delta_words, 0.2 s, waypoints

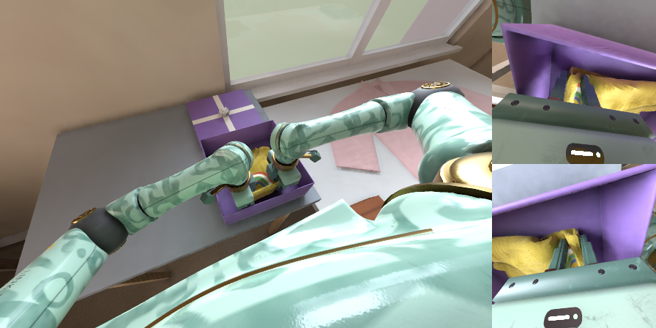R 107 501 237, 2 100 -5, 35 -6 -93, 25. L -13 501 181, 7 100 -4, -36 6 93, 26. Base. Head -25 58. Camera 533, 0 85 53, 100 0 0

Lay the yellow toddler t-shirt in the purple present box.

R right 1 up 1 near 3 tipnear 1 tipright 1 open 2 L right 2 up 1 near 3 tipnear 1 tipright 1 open 3 B500500500
